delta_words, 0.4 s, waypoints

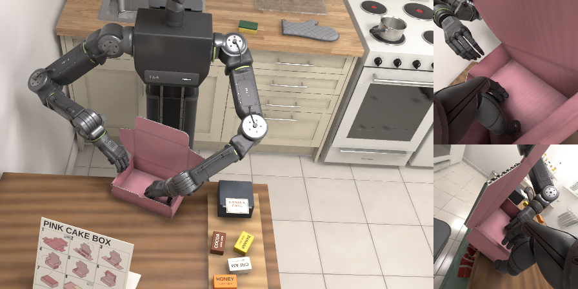R -226 1236 1059, 0 100 0, 93 0 -36, 30, tips 12 18 104, 18 61 105, 3 61 105, -10 60 102, -23 63 92. L -68 1313 983, 2 99 10, 92 2 -39, 47, tips 13 -8 104, 18 -68 105, 4 -67 104, -11 -70 102, -23 -71 91. Base. Camera 2148, 7 72 69, 99 -10 0

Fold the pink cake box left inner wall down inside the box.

R right 3 down 19 near 3 tipaway 0t500499500i500500500m500500500r500500500l500500500 L right 1 down 8 away 1 tipaway 1 close 1t500498500i500500500m500499501r500500500 B500500500
